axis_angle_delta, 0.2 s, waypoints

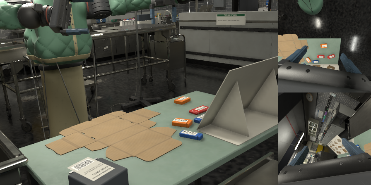R 905 -58 475, 59 81 -3, 43 -35 -83, 110. L 544 431 406, 0 0 -100, 0 100 0, 110. Base. Camera 1934 -335 504, -88 38 -28, 41 91 -6

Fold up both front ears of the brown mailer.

right position: 1.8 -1.8 -2.8; rotation: 0.39 0.81 -0.43 28.0
left position: 0.0 0.0 0.0; rotation: 0.67 -0.74 0.00 0.1
base: 0.0 0.0 0.0
